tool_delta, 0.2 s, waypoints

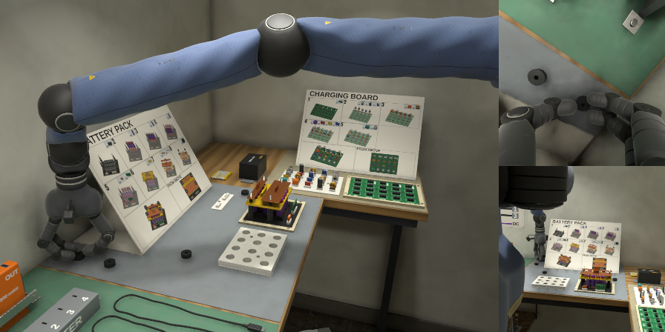R -377 506 758, -7 100 4, -98 -6 -21, 13, tips 0 -19 159, 15 17 160, -15 17 161. Base. Camera 1320, 0 35 94, 100 -1 0

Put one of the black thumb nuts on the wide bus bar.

R500500500500500499492t500502501i500495500m500494500 B500500500
